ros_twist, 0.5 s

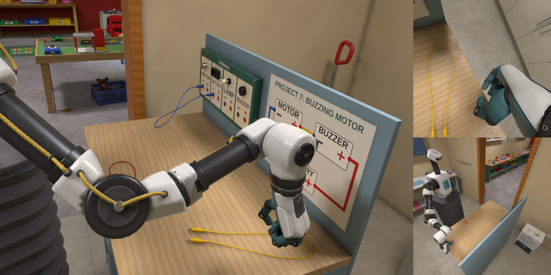R 449 -498 963, -6 54 -84, 13 -83 -55, 8, tips 17 31 106, 18 64 108, 7 44 74, -10 40 66, -22 39 60. Base. Camera -46 -800 1464, 62 64 -45, 74 -67 5

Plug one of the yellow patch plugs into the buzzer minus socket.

twist: {linear: {x: -0.018, y: 0.088, z: -0.042}, angular: {x: 0.43, y: -0.19, z: 1.28}}
gripper: {position: 0.007}
thumb: {thumb_x: 0.000, thumb_y: 0.000, thumb_z: 0.000}
index: {index_x: 0.000, index_y: 0.000, index_z: 0.000}
middle: {middle_x: 0.000, middle_y: 0.000, middle_z: 0.000}
ring: {ring_x: 0.000, ring_y: 0.000, ring_z: 0.000}
little: {little_x: 0.000, little_y: 0.000, little_z: 0.000}
cmd_vel: {linear: {x: 0.000, y: 0.000}, angular: {z: 0.000}}
